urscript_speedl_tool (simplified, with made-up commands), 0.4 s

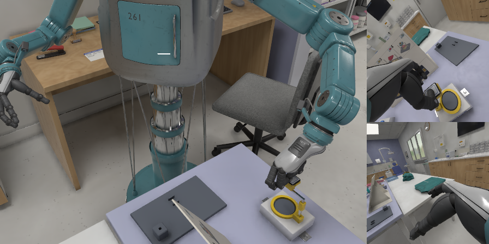R -440 570 766, 74 57 -37, -41 -7 -91, 96, tips 15 -12 123, 21 106 124, 4 106 125. L 236 628 542, 3 100 3, 82 -4 57, 20, tips 17 -23 105, 17 -72 108, 6 -43 74. Base. Camera 1594, -1 63 78, 100 1 0

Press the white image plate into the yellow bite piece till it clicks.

right: speedl(in_tool([0.000, 0.000, 0.000, 0.00, 0.00, 0.00]), a=5)
right: rq_move(0)
right: set_thumb([0.000, 0.000, 0.000])
right: set_index([0.000, 0.000, 0.000])
right: set_middle([0.000, 0.000, 0.000])
left: speedl(in_tool([0.001, 0.001, 0.001, 0.01, 0.02, 0.01]), a=5)
left: rq_move(197)
left: set_thumb([0.001, 0.002, 0.002])
left: set_index([0.000, 0.000, 0.000])
left: set_middle([0.000, 0.000, 0.000])
set_base([0.000, 0.000, 0.000])
